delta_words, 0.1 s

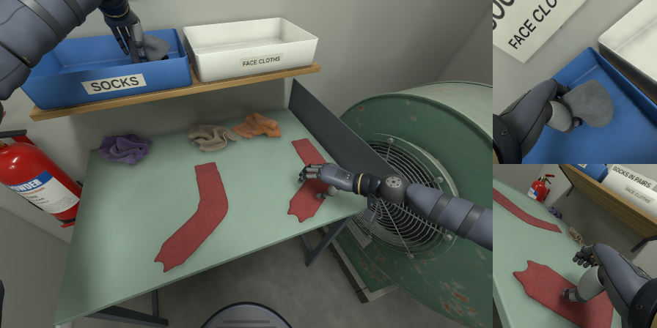R 210 542 375, -39 88 26, -73 -47 50, 62, tips 15 8 124, 21 85 125, 4 85 125, -12 86 122, -28 88 109. L -293 228 608, -2 100 5, 34 5 -94, 22, tips 15 -28 124, 21 -65 125, 4 -66 126, -12 -66 121, -28 -67 109. Base. Head 0 49. Camera 1400, 0 75 66, 100 0 0

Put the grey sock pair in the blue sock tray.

R right 0 close 1t500499500r500501500l500500500 L right 2 down 8 near 8 tipnear 2 close 1t500499500i500502499m500500500r500500500l500501500 B500500500 E501499
